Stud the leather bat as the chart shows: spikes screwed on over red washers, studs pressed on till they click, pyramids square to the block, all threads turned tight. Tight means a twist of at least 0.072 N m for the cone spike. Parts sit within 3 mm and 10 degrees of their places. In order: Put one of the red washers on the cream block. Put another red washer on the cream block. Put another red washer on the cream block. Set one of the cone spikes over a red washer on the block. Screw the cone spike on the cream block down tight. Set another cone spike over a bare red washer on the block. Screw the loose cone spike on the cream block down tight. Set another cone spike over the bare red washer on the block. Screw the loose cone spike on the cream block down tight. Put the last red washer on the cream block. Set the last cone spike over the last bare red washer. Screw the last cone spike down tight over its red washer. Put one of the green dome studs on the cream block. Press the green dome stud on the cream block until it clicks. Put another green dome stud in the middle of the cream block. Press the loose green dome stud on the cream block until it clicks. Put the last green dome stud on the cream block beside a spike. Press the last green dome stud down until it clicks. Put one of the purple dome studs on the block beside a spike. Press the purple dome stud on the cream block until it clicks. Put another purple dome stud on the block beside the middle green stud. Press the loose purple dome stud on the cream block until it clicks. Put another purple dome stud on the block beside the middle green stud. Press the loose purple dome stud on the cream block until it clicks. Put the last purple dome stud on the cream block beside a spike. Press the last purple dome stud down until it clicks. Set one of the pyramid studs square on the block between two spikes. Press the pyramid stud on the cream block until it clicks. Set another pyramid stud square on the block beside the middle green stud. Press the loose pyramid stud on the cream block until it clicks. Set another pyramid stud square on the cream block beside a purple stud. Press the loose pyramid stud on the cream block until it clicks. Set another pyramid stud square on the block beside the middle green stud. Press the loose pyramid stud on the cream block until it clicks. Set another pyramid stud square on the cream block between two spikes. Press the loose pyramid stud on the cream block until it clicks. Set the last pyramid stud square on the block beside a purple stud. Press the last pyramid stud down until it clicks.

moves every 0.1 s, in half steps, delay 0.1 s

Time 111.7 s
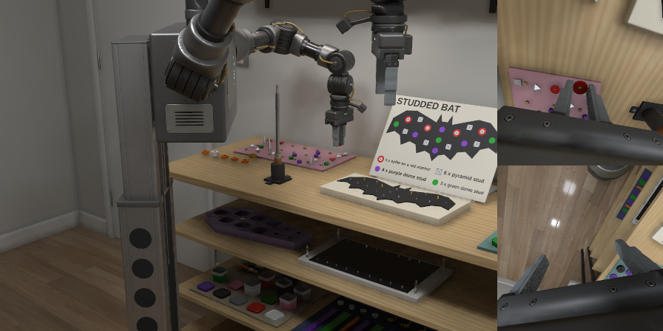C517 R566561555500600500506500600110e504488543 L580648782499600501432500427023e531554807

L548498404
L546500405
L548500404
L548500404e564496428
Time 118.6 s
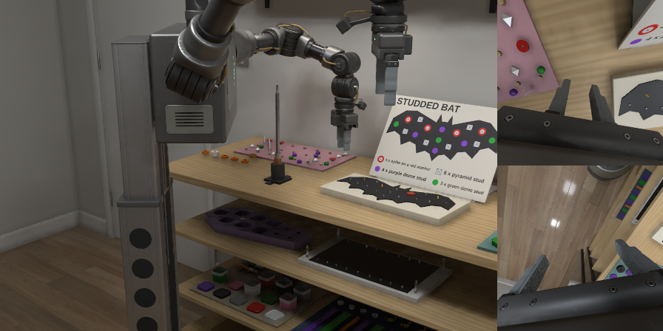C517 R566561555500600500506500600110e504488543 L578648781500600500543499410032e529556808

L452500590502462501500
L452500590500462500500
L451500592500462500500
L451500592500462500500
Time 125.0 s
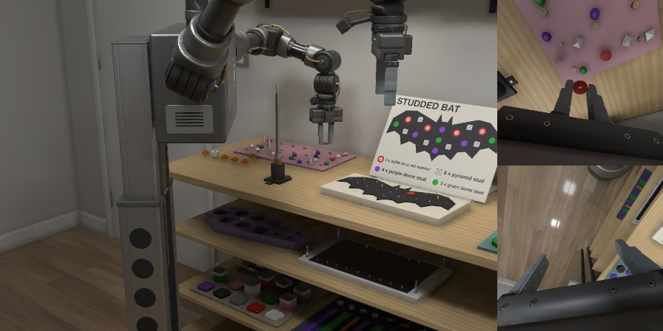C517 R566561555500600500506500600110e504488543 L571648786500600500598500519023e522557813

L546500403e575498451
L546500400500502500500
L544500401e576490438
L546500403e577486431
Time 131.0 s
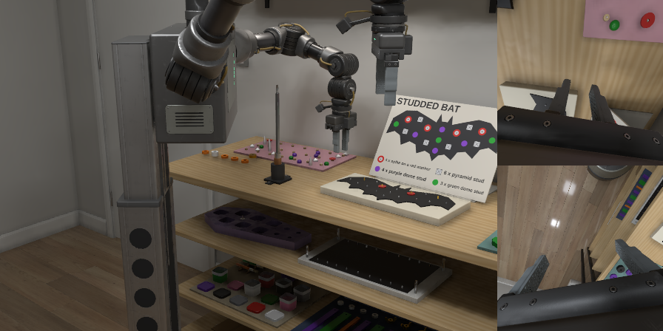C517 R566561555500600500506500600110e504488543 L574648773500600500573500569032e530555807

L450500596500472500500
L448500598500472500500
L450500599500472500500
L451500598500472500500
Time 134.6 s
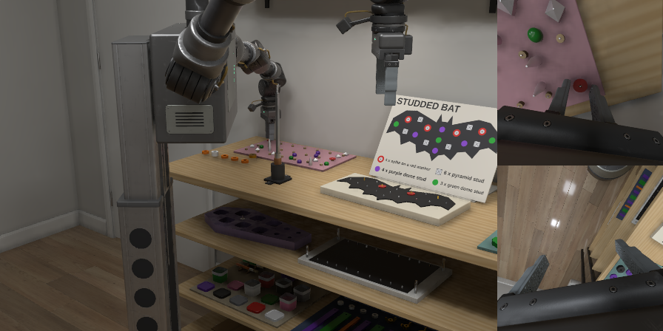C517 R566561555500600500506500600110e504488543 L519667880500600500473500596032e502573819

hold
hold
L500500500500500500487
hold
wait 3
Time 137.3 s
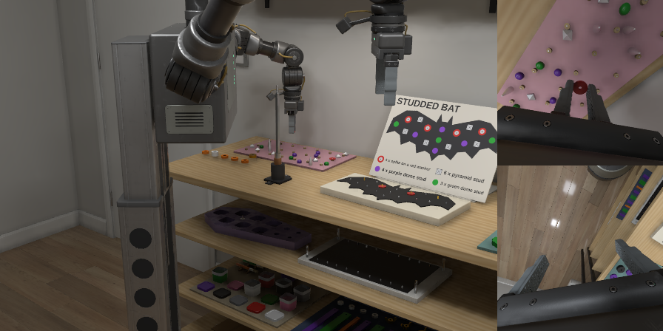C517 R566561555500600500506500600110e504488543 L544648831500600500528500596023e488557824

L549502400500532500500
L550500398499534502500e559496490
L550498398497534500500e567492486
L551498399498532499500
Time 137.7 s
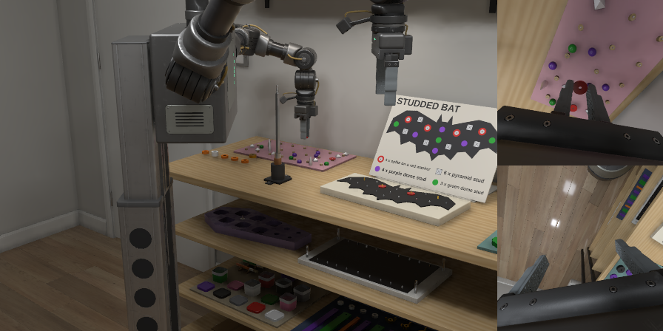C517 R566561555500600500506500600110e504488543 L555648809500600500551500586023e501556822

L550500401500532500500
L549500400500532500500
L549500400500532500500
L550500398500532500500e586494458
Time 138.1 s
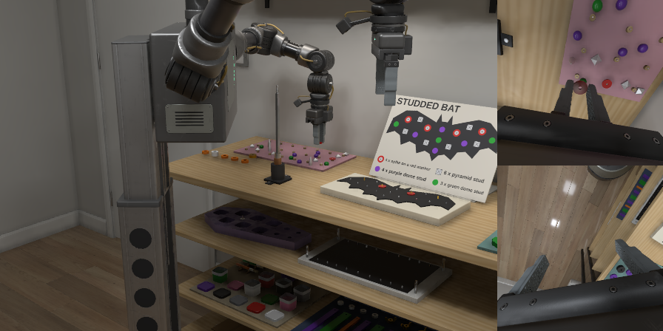C517 R566561555500600500506500600110e504488543 L565648788500600501570500572023e517556815

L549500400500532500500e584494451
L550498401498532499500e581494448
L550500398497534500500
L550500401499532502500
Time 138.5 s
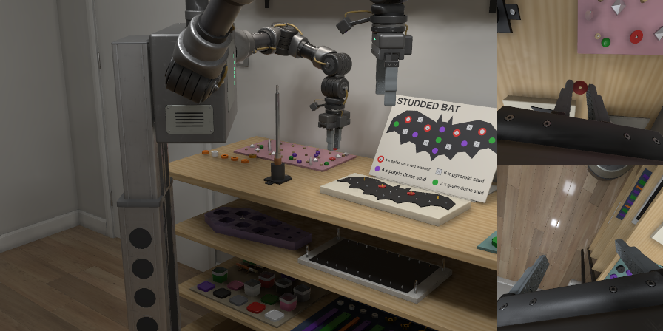C517 R566561555500600500506500600110e504488543 L576648767500600500585500553023e535555804

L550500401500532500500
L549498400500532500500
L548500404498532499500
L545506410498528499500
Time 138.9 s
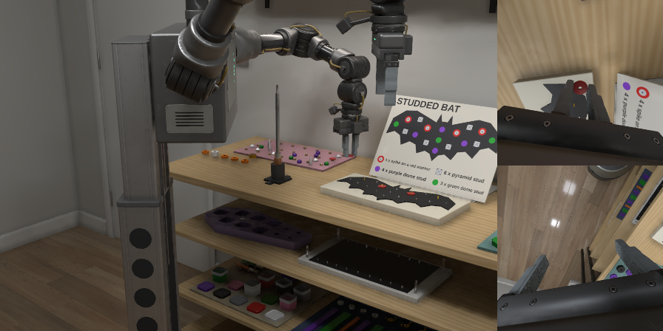C517 R566561555500600500506500600110e504488543 L586648746500600500595500531023e551556788

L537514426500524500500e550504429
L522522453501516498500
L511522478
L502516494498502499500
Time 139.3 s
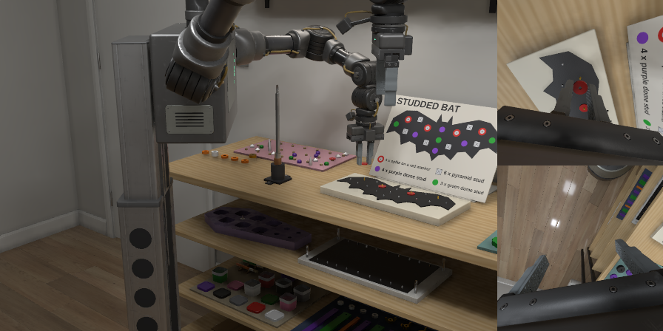C517 R566561555500600500506500600110e504488543 L592652734500600501598500520023e558558777

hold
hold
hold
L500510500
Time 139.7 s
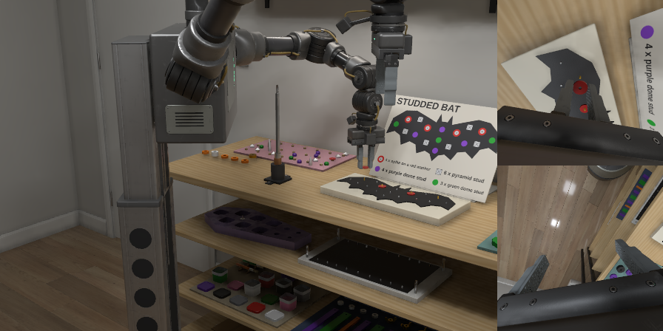C517 R566561555500600500506500600110e504488543 L592653734500600500598500519023e558558777

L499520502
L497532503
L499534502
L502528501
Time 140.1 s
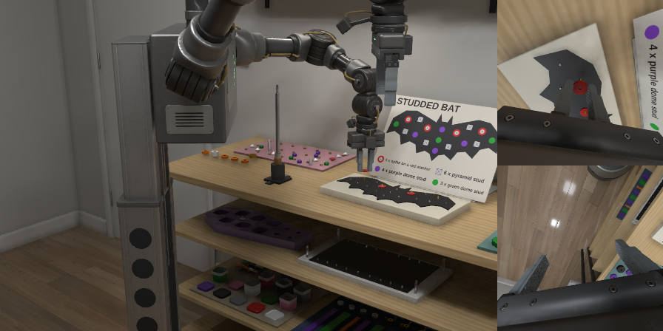C517 R566561555500600500506500600110e504488543 L592659734500600500598500519023e558562776

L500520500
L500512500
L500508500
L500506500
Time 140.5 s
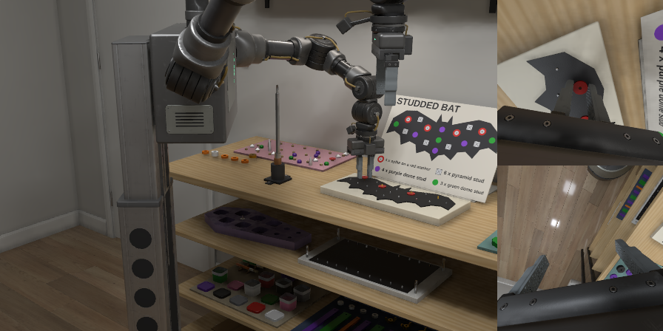C517 R566561555500600500506500600110e504488543 L592662735500600500598500519023e558564776

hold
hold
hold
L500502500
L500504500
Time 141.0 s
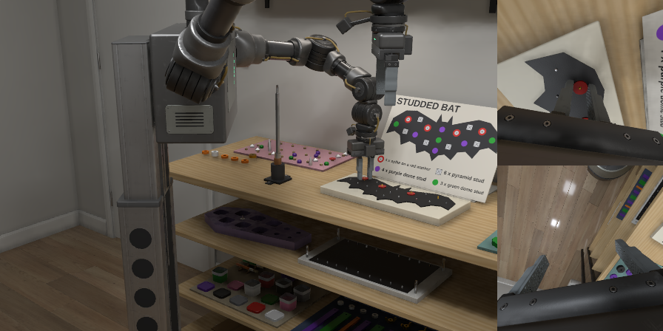C517 R566561555500600500506500600110e504488543 L592663735500600500598500519023e558564776

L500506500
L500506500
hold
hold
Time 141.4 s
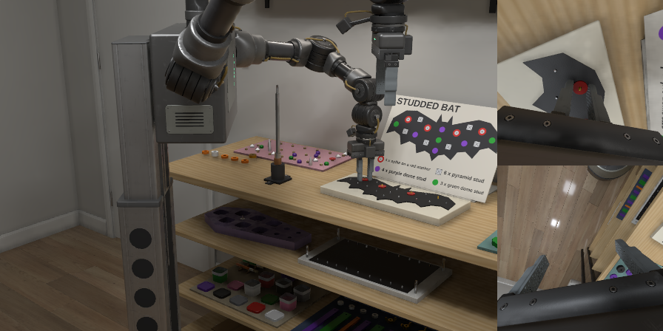C517 R566561555500600500506500600110e504488543 L592664735500600500598500519023e558565775

L500500500500500500510
L500500500500500500509
hold
hold
hold
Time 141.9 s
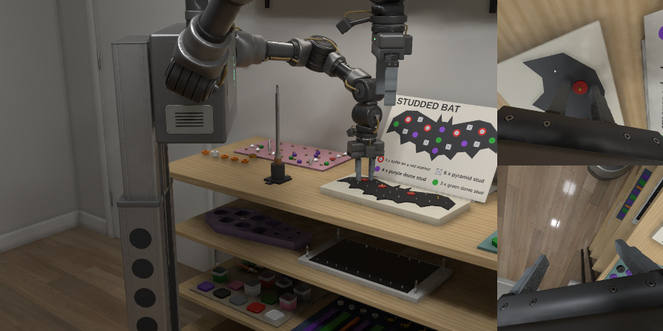C517 R566561555500600500506500600110e504488543 L592664734500600500598500519032e558565775

hold
L500486500
L499470502
L496446505500498500500
L490432515500494500500e491452523
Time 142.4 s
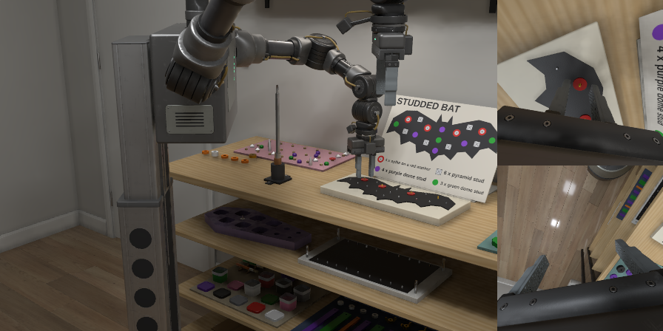C517 R566561555500600500506500600110e504488543 L592658735500600500598500520032e557561777

L474440540500484500500e473458548
L455460569502472501500
L442480587500466500500
L439494593500464500497
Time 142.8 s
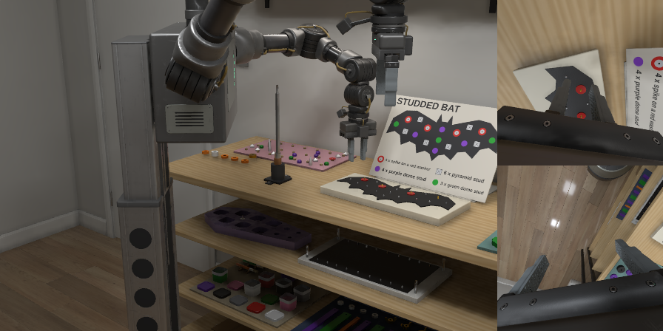C517 R566561555500600500506500600110e504488543 L582648750501600500592499540032e548555791

L439500593499464502500
L441500591499464502500
L439500590500464500500
L441500589502464501500
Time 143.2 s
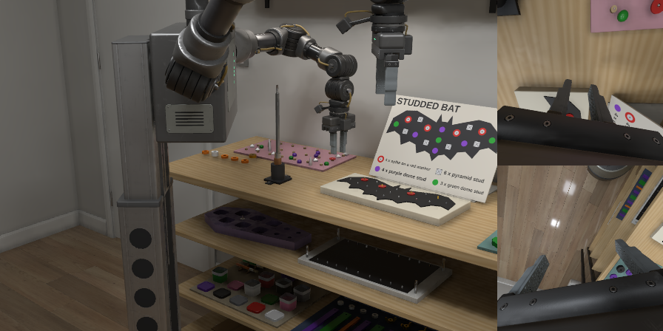C517 R566561555500600500506500600110e504488543 L571648767501600500580500560029e531556807

L439500590502464501500
L439500593500462500500
L438500592500462500500
L439500590500464500500
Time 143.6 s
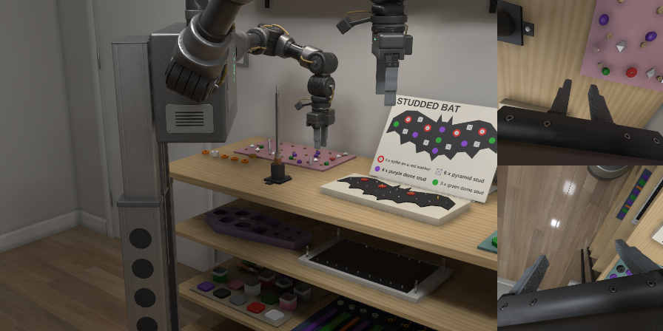C517 R566561555500600500506500600110e504488543 L558648786500600500561500580029e511556818

L441500591500464500500
L442500590500464500497
L441500589502464501500
L439500590502464501500
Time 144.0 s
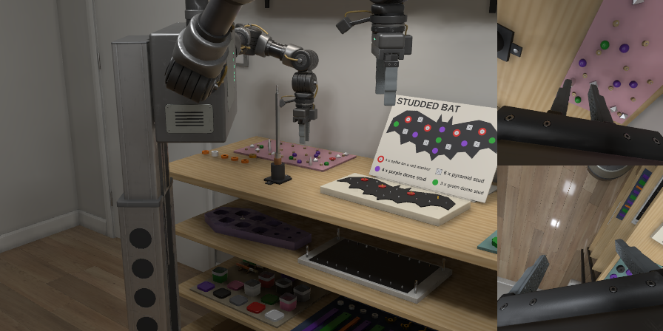C517 R566561555500600500506500600110e504488543 L543648808500600500534500594026e492556823

L441500591500464500500
L441500591500464500500e427508506
L439500593500464500500e431510501
L439500590500464500500e442508500
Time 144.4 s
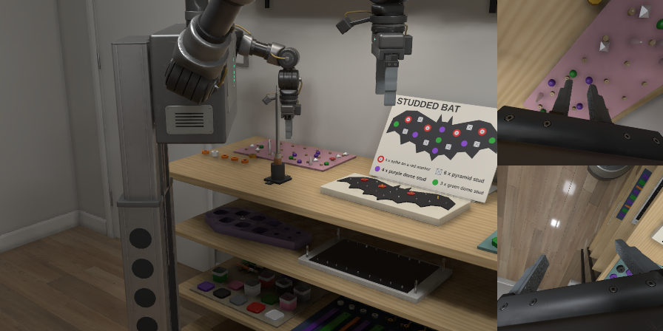C517 R566561555500600500507500600110e504489543 L532648825500600500511500599026e476557825

L441502589502464501500e450502497
L443508586502466501500
L455526569502472501500
L467542551501480498500
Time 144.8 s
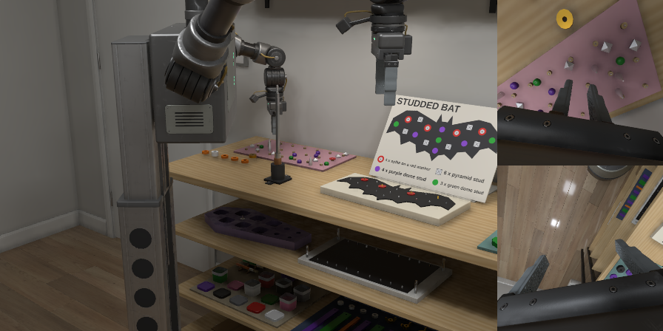C517 R566561555500600500506500600110e504488543 L520652844500600499485500599026e468558825

L484544525501490498500
L494534510
L500518500
hold
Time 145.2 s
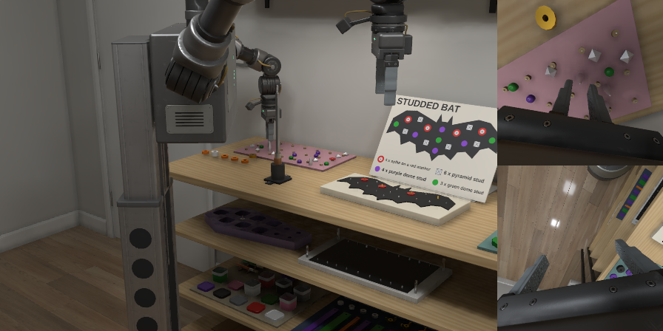C517 R566561555500600500506500600110e504488543 L518658846500600500482500598026e470558825

hold
L500498500
L502500501500498500500
L502508501
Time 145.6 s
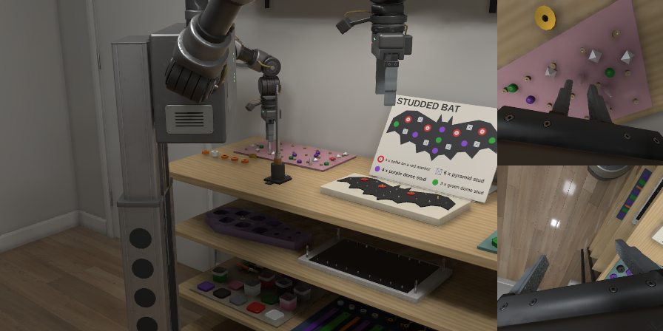C517 R566561555500600500506500600110e504488543 L518658846500600500482500598026e470558825

L500516500
L500524500
L500530500
L500532500
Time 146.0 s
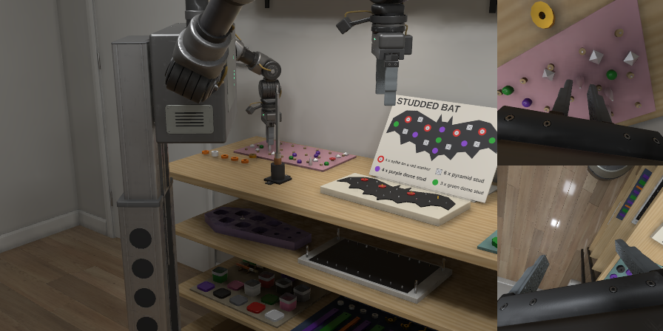C517 R566561555500600500506500600110e504488543 L518664846500600500482500598026e473558825

L500528500
L500520500
L498514499
hold
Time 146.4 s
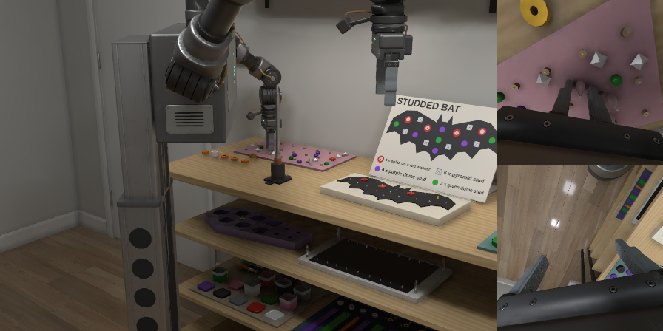C517 R566561555500600500506500600110e504488543 L518668846500600500482500598026e476559825

hold
hold
L500500500500500500474
hold
hold
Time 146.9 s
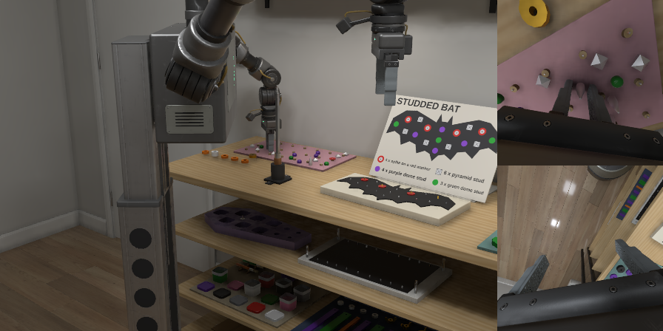C517 R566561555500600500506500600110e504488543 L518668846500600500482500598019e476559825

hold
hold
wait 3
L500486500
L500468500
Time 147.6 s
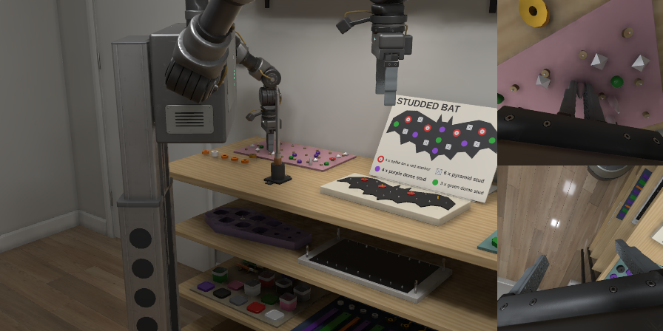C517 R566561555500600500506500600110e504488543 L518668846500600500482500598013e475559825

L498444499
L502428494
L518424473
L536434449
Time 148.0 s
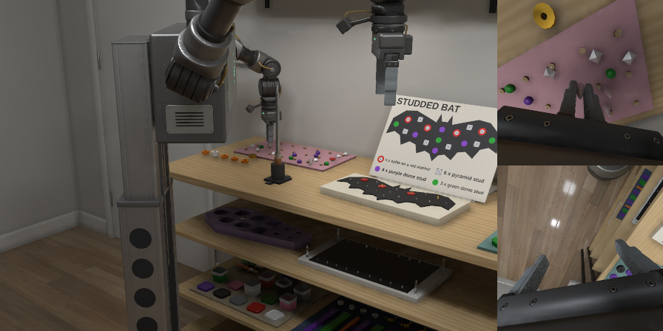C517 R565561555500600500506500600110e504488543 L520653844501600500482500598013e469557825

L551460428499502502500
L561486416
L565498408500502500500
L563500407500502500500
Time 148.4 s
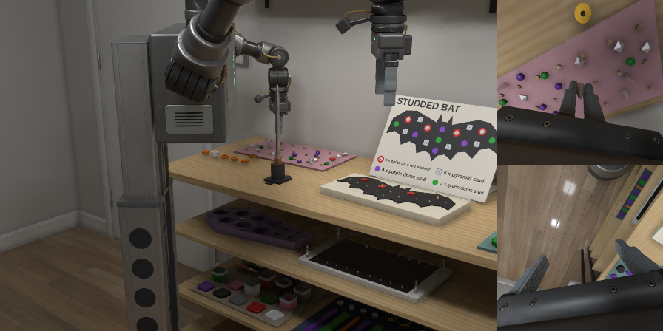C517 R566561555500600500506500600110e504488543 L532648827500600500483500598013e476557825

L562500408
L562498408
L565498408500502500500
L565500408
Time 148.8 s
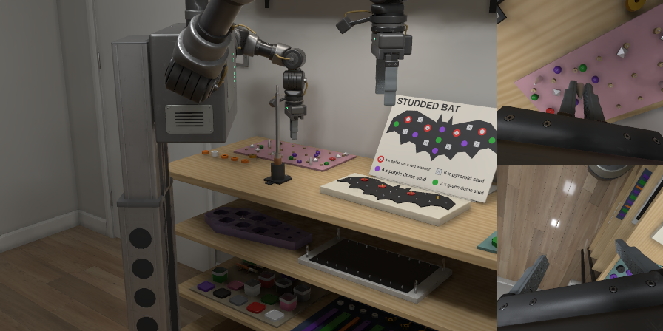C517 R566561555500600500506500600110e504488543 L545648808500600501484499599013e492557823

L562500411
L561500410497502500500e592494476
L561500410e591496467
L564498410e591500461
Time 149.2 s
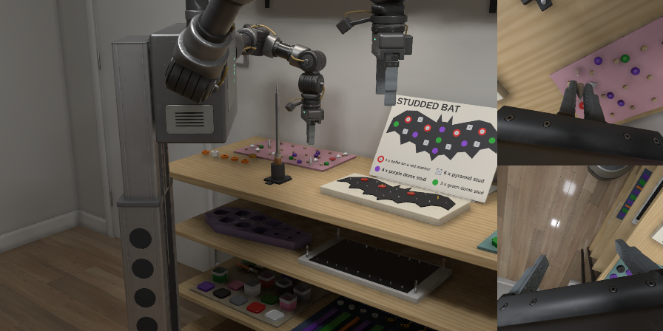C517 R566561555500600500506500600110e504488543 L557648791500600500485500599013e511556818

L562500408500502500500e594502454
L564500410
L562500411
L562500408
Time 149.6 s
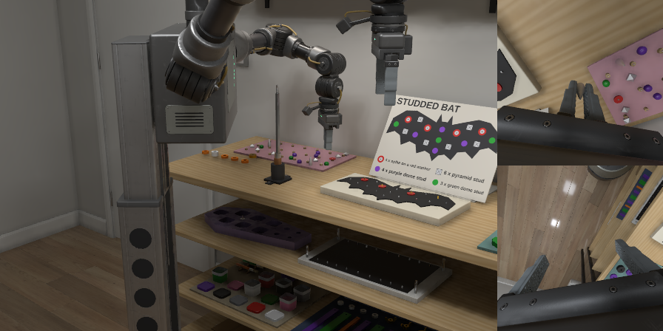C517 R566561555500600500506500600110e504488543 L572648770499600500486500599013e531557807

L562498408498502499500
L564498410
L562498411501502498500
L564500410e573500415
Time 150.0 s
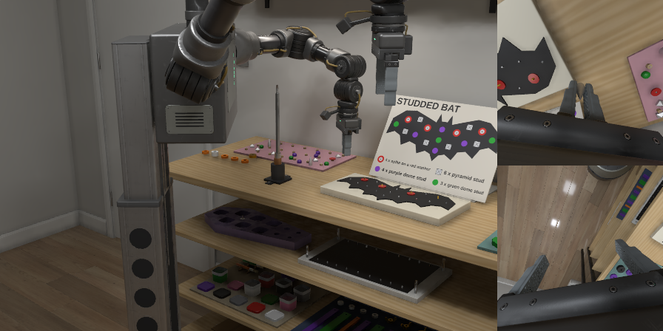C517 R566561555500600500506500600110e504488543 L585648750500600500487500599013e547558792

L562500411500502500500e563498414
L562500408e562488406
L562498408e556482400
L564498410e551488397
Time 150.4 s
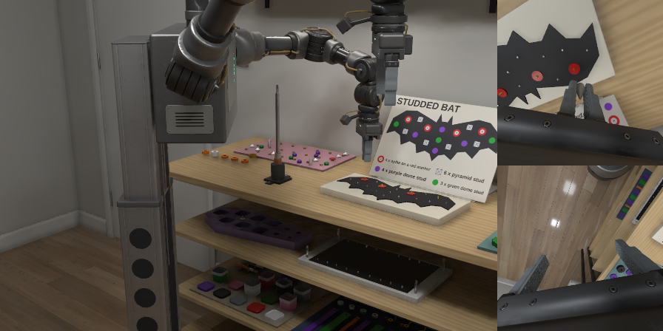C517 R566561555500600500506500600110e504488543 L599648731499600500488500599013e561556771

L562498411
L562500411500502497500
L562500408
L559504411500502500500
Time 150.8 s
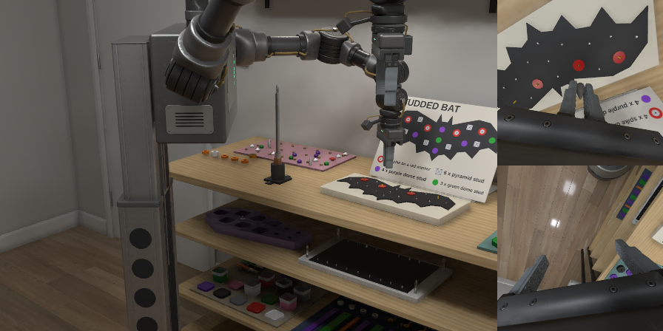C517 R566561555500600500506500600110e504488543 L610648715500600500488500599013e568557748

L553514422500502500500
L543528440
L526532467
L510530488
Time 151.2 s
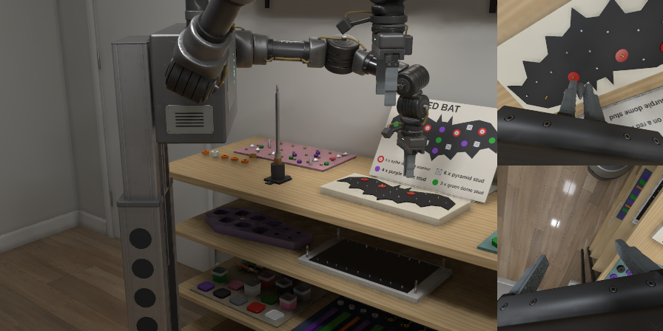C517 R566561554500600500506500600110e504488543 L620652699499600500489500599013e570563725

L502518501
L500508503
hold
hold
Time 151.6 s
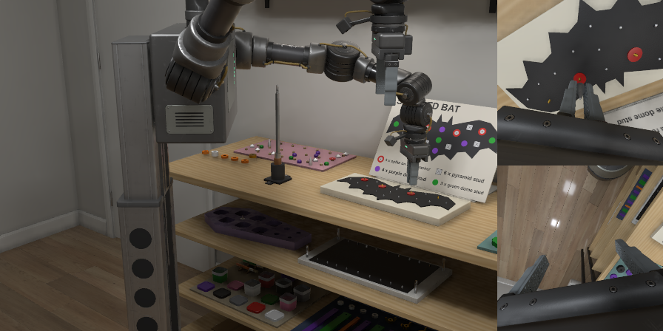C517 R566561555500600500506500600110e504488543 L621655699500600500489500599013e569565723

L498508499
L500516500
L500522500
L500524500
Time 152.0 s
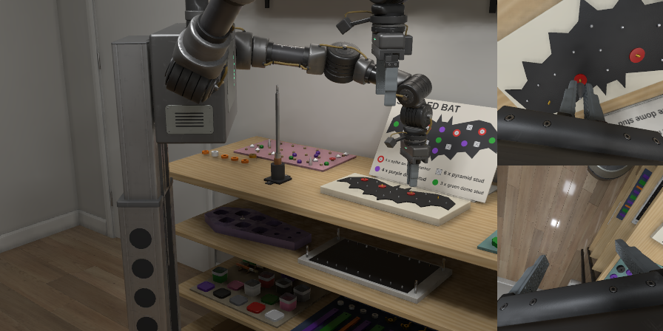C517 R566561555500600500506500600110e504488543 L621657699500600500489500599013e569567722

L500520500
L502512501
L500508500
L500508500
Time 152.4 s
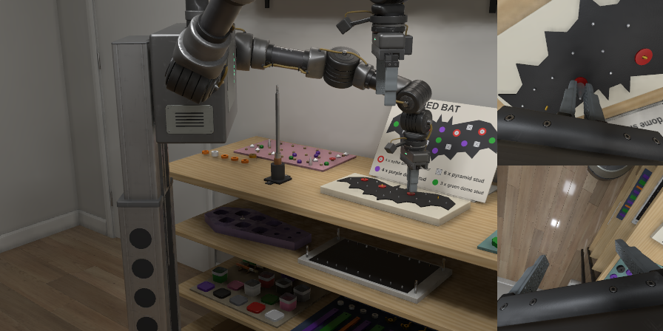C517 R566561555500600500506500600110e504488543 L621661699500600500489500599013e568569720

L500506500
hold
hold
L500504500500546500500
